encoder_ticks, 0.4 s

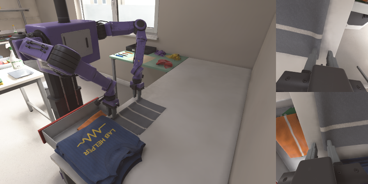R joints 93 10 47 108 -87 -58 34, 338 -25 805, 0 0 -100, 99 -12 0, 29. L joints 101 48 35 117 -94 -53 -11, 371 241 804, 0 0 -100, -99 12 1, 29. Torso joints 826. Base. Camera 843 -617 1416, -41 76 -50, 88 48 0
3106,2161,2587,3278,1059,1391,2435,29,3195,2598,2442,3378,981,1448,1923,29,826,0,0,2048

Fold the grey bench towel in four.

3137,2167,2595,3307,1085,1382,2438,29,3235,2616,2433,3408,1006,1427,1919,29,826,0,0,2048
